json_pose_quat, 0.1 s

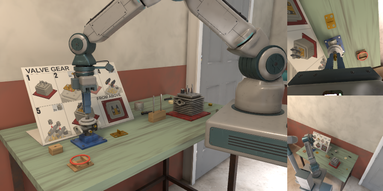R 556 329 124, -1 0 -100, -89 45 1, 11. Base. Camera -27 839 336, 55 -81 -21, -83 -56 0
{"arm": {"position": [0.556, 0.329, 0.124], "rotation": [0.003, 0.524, -0.852, -0.002], "gripper": 0.011}, "base": [0.000, 0.000, 0.000]}

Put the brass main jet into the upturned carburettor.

{"arm": {"position": [0.557, 0.328, 0.122], "rotation": [0.007, 0.376, -0.926, 0.002], "gripper": 0.000}}
